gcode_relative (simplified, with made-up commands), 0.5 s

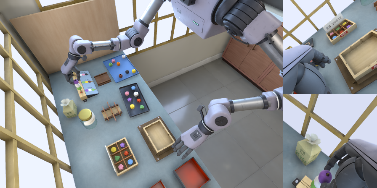R 671 -206 945, -2 13 -99, 98 18 0, 12, tips 14 26 124, 22 63 126, 5 44 63, -12 42 56, -28 40 51. L 307 399 907, 0 0 -100, -100 0 0, 96, tips 15 12 123, 26 -105 124, 5 -106 125, -16 -106 122, -40 -102 103. Base. Camera 598 536 1654, -26 -53 -81, -88 47 -2

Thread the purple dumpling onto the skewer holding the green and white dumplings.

T1 G91 G1 X0.2 Y-0.2 Z-1.5 A0.0 B0.0 C0.0 S0.0
